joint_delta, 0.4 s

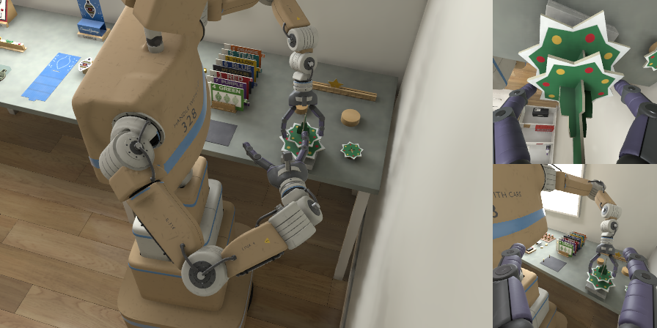R joints 55 38 -35 95 -74 49 130, 329 -88 390, -36 93 -7, 93 36 5, 126, tips 0 -74 146, 0 74 147. L joints 87 51 -112 106 -41 1 -26, 387 221 105, 12 -44 -89, 97 23 1, 104, tips 0 61 146, 0 -60 147. Torso joints 514. Base. Camera 400 -906 1293, -11 63 -77, 98 17 0

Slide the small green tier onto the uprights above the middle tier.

R500500501501500500502500 L578549490552459535521499t500500500i500500500 B500500500
